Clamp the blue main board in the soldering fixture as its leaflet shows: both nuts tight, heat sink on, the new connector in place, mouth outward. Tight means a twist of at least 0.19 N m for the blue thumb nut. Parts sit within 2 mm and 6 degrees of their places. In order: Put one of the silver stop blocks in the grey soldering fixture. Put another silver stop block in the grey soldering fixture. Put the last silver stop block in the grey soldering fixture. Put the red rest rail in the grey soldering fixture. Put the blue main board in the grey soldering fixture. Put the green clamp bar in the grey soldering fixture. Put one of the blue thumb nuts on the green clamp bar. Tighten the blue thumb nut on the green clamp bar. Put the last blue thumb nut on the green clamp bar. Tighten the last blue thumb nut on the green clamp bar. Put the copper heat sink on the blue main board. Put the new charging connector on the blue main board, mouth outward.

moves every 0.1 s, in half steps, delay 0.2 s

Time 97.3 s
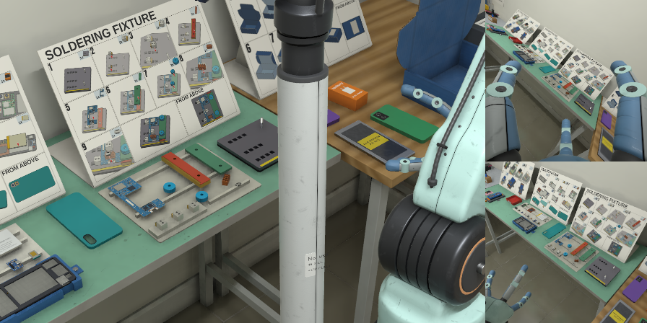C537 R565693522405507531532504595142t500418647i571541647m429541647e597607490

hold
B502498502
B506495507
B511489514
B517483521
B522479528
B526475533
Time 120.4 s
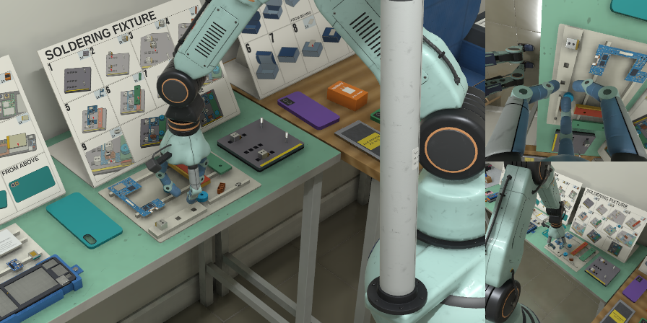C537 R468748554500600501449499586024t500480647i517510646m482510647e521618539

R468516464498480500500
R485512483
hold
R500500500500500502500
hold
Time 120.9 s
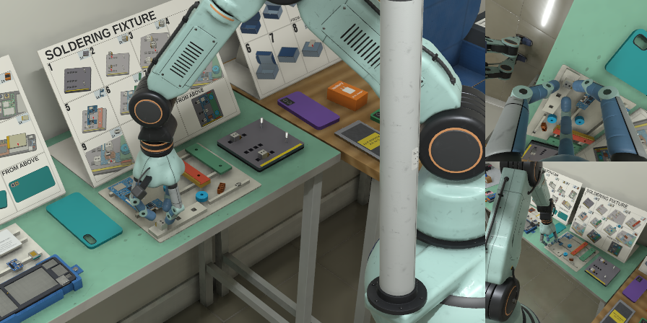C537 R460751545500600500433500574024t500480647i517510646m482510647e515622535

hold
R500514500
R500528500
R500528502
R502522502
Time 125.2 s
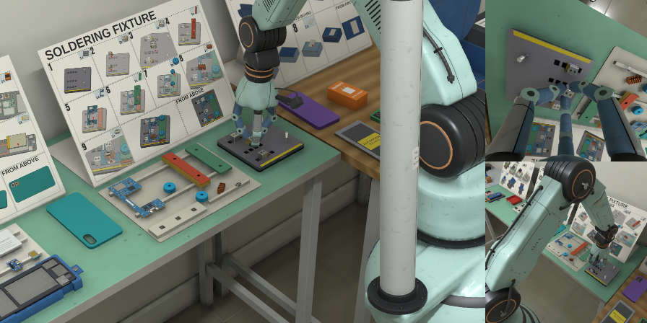C537 R508751612495600498421494439010t500490646i513507646m487507647e542622570

R504504506
R500500500502500500500
hold
hold
hold
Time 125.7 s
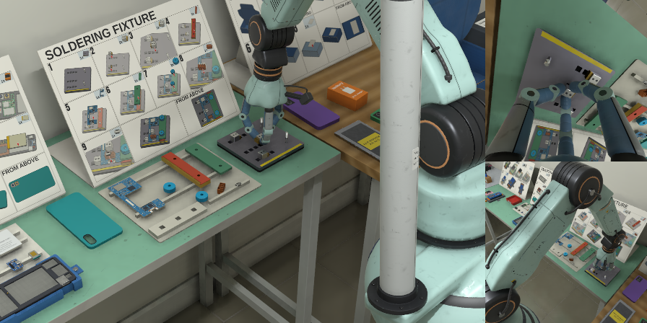C537 R510754616495600498424494436010t500490646i513507646m487507647e542623572

R498500500500492498500
R498502500500486496500
R500504500500490498500
R500506500
hold
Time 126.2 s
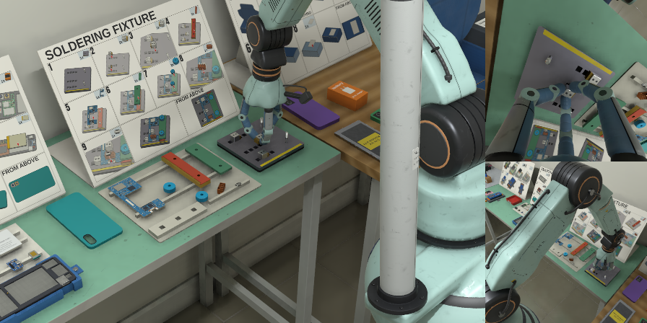C537 R510754616496600497428496431010t500490646i513507646m487507647e541624572

R500502500i487498493m514496493
R500504500
hold
R500504500t500503499
R500506500i487498494
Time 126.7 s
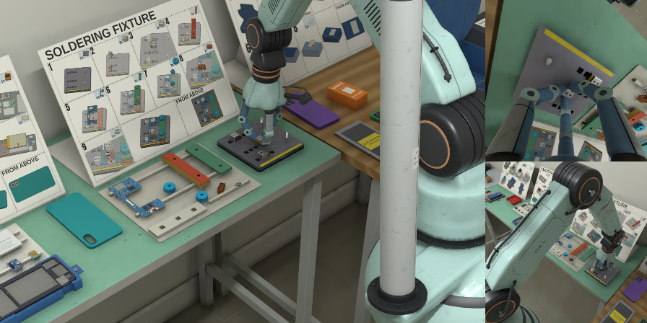C537 R510755616496600497428495431010t500490646i513507646m487507647e541624572

R500506500
R500504500
hold
hold
Rt500501499i493499497m507498496
R502502502t500499500i499500500m501500500
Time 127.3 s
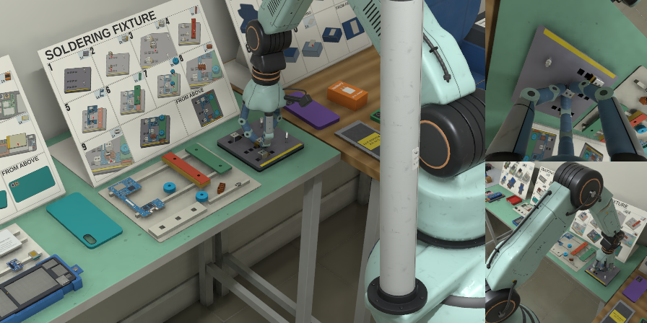C537 R510756616496600497428495431010t500490646i513507646m487507647e541625573

R502500502t500498500i502501500m498501500
R500498502t500495500i503502500m496502500
R500492500t500495500i503502500m496502500
R500484500i503502500
R500478500t500496500i501501500m499501500
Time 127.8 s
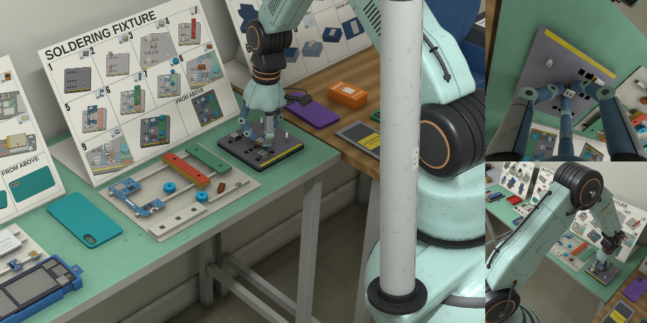C537 R510755616496600497428495431019t500485646i517509646m483509647e541624573

R500478500t500497501i499500500
Rt500497501
R500496500i499500500
R500500500
hold
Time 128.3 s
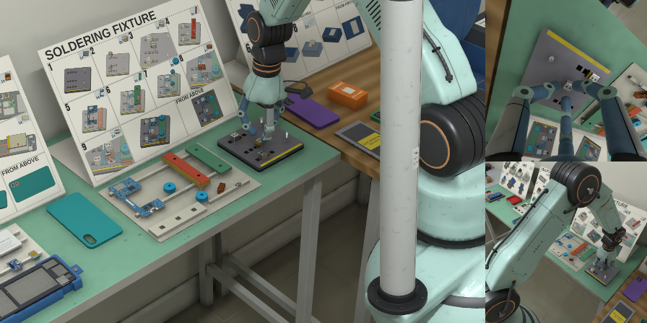C537 R510751616496600497428495431022t500481647i516510646m483509647e542622571

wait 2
R488480493504520496500t500499500i501500500
R471462482507542490500t500498500i502501500m499501500
R450468467511562483500
R435484456511574479500t500498500i502501500m498501500
R425494452509582477500
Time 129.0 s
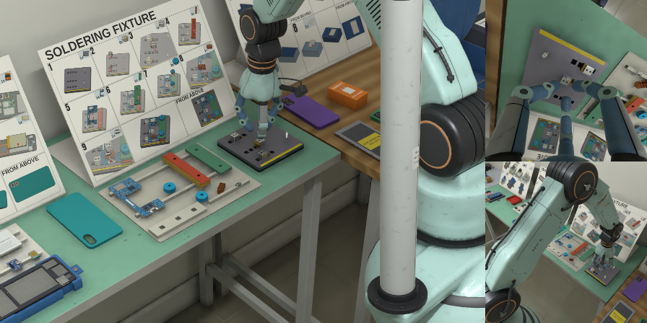C537 R506746613501600502415502448024t500480647i517510646m483510647e539619565

R419498453506590474500t500498500i502501500m498501500
R421502453500590472500
R421502453496590474500
R423504452493588476500
R429508456491582479500
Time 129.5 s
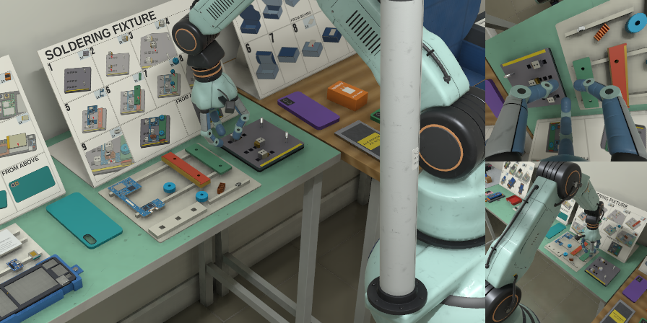C537 R486745600526596496407526526029t500477647i520511646m480511647e521632561

R442514463489564485500
R461520476492540492500
R481516489496520496500
R494506496
hold
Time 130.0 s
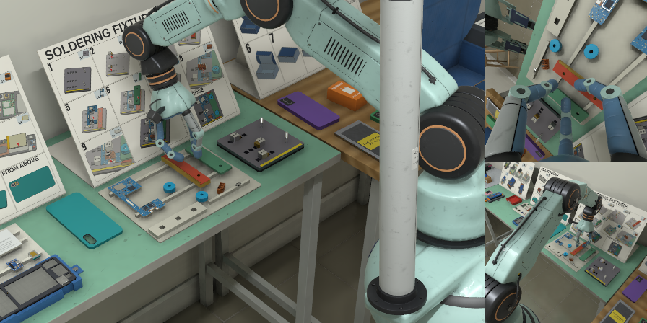C537 R470748589532591472440542568030t500477647i520512646m480511647e513649564

hold
R500514502
R498528504
R498530502
R500524500
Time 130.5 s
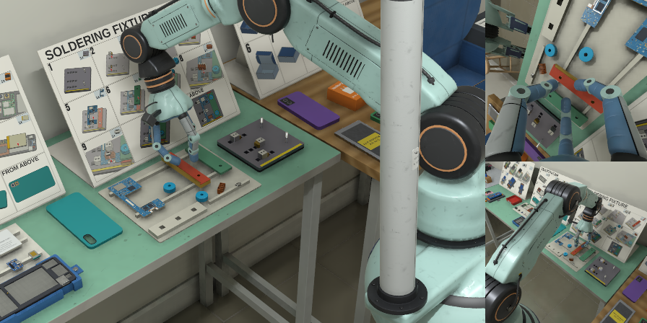C537 R470751590531591471441542569030t500477647i520512646m480511647e512651564

R502514500
hold
hold
hold
R498500502t500502499i498499499m503499499
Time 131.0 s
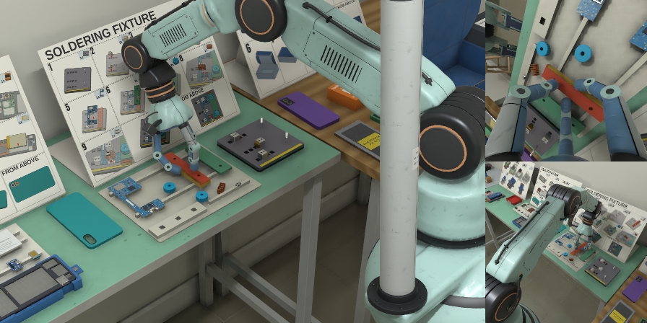C537 R470754590531591471441542569030t500477647i520512646m480511647e512653565

Rt500506498i494496498m507496497
R498500502t500501500i499500500m501500500
R498500502t500503499i496498499m504498499
R498500502t500505498i492496497m507496497
R498500502t500506498m508496497
R498500502t500507497i489495495m511495495
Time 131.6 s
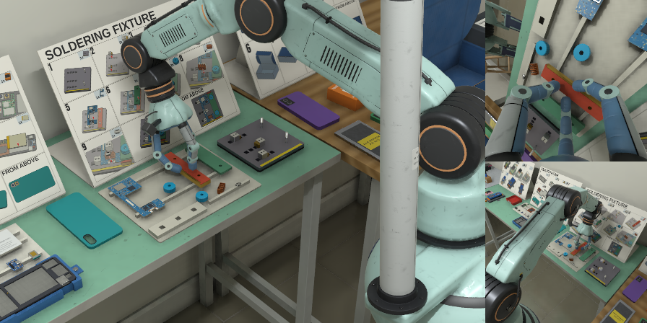C537 R470754590531591471441542569023t500481646i518510646m483509646e511654565

R498500502t500505498i488495495m512495495
Rm512496494
hold
hold
Ri488497494
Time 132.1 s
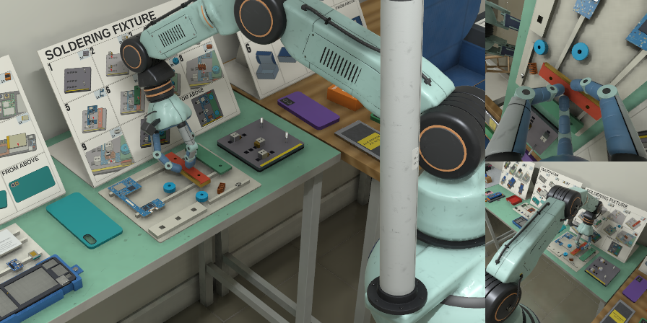C537 R469754591531591471441542569015t500489642i517506645m483505645e511655565

R500498500
R500496500
R500492500
R500486500
R500484500
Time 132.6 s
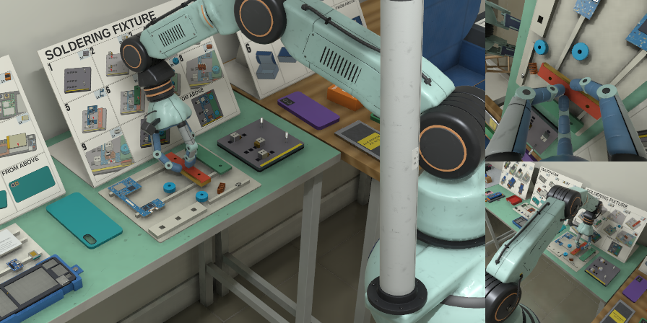C537 R469754591531591471441542569014t500489642i518505645m484505645e511654565

R500488500
hold
hold
hold
hold
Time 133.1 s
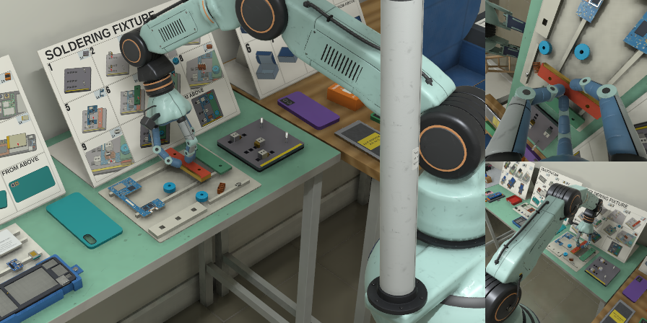C537 R469751591531591471441542569014t500489642i518505645m484505645e512653565

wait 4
R510474507
R525450519
R554450539500498502500
R581470555502498504500i488498495
R594484567
R598494570502500502500
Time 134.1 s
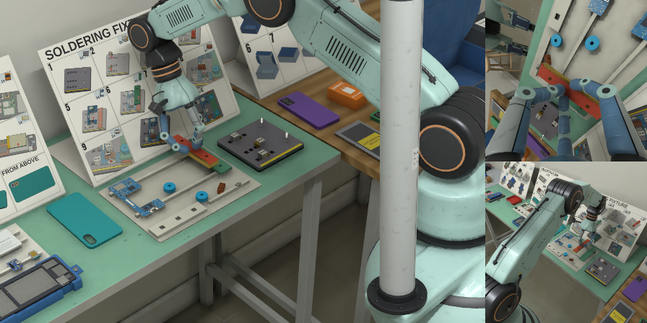C537 R478743597530591472440541569014t500489642i518505645m484505645e519642568

R598498570502500502500
R596500566
R590502563502498502500
R581506555
R561510543
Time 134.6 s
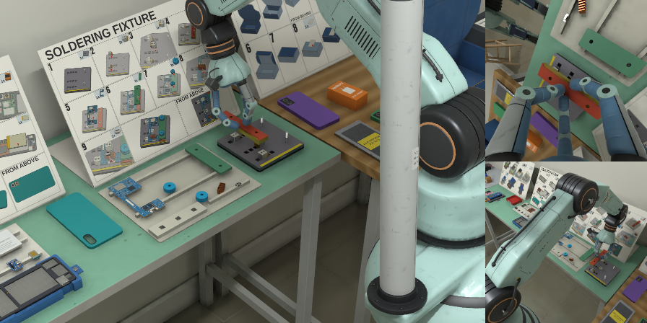C537 R505742616528592473439539569014t500489642i518505645m484505645e533636576

R540516530502500500500
R519512515
R506504502500500500500
R500500498
hold
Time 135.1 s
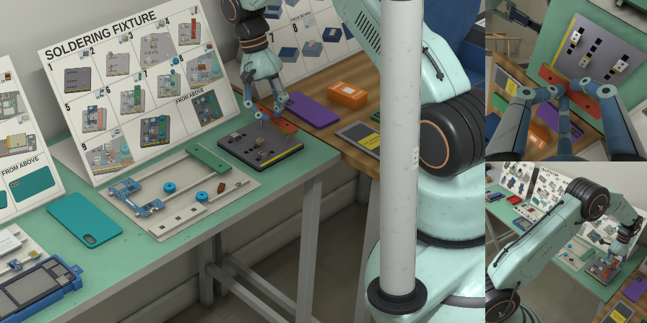C537 R517745624527593474438537569014t500489642i518505645m484505645e538637580

hold
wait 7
R500500500498500498500
R500500500496502498500
R500504500
R500508500
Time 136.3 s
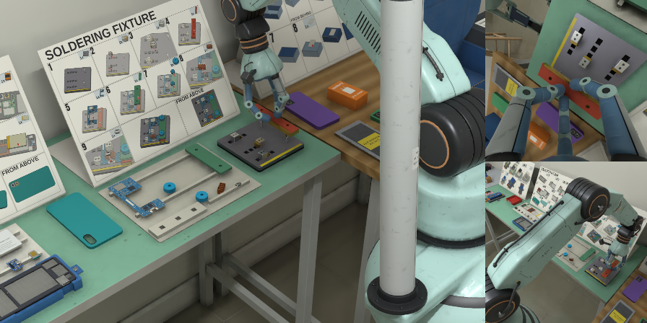C537 R517745624528592473439539569014t500489642i518505645m484505645e537638581

R500510500
R500508500
R500506500
R500504500
R500504500
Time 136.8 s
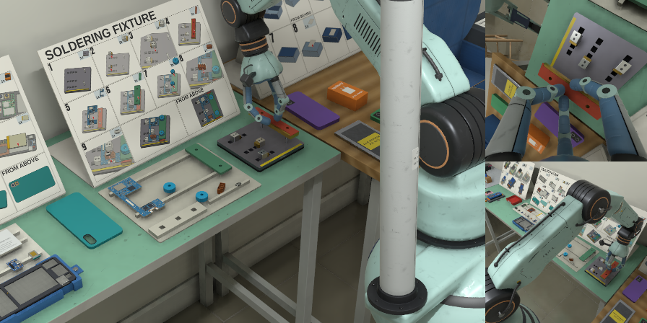C537 R517747624528592472439539569014t500489642i518505645m484505645e537639581

R500506500
R500508500
R500510500
R500512500
R500512500
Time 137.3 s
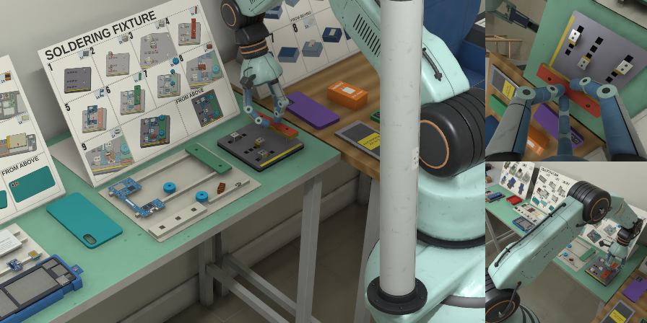C537 R517749624528592472439539569014t500489642i518505645m484505645e537641582

R500510500
R500510500
R500510500
R500510500
R500510500
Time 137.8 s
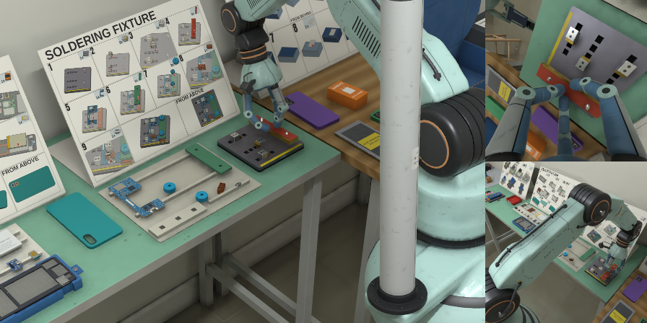C537 R517752624528592472439539569014t500489642i518505645m484505645e536643583

R500508500
R500506500
hold
hold
hold
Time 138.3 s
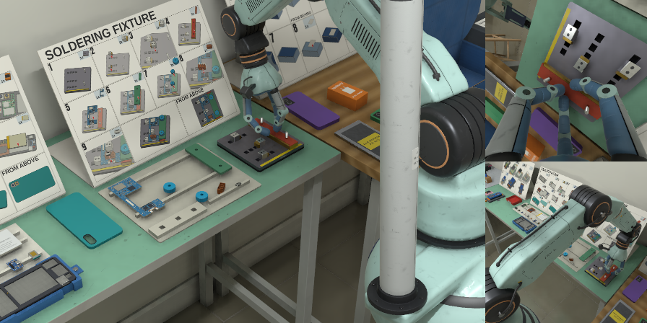C537 R517754624528592472439539569014t500489642i518505645m484504645e536644583

Rt500499500i489498495m510498495
Rt500496502i493500498m506500498
Rt500492504i499503501m500504501
Rt500491504i501504501m498505502
R500494500i501505501m498506502
R500488500i501506501m498506502
R500482500i500504501
R500478500i500501500m500501500
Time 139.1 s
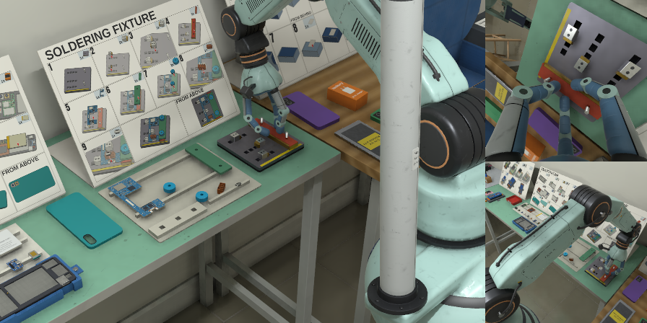C537 R517753624528592472439539569024t500480646i518509646m482509646e536643583

R500482500m500499500
R500492500
R500498500
hold
hold
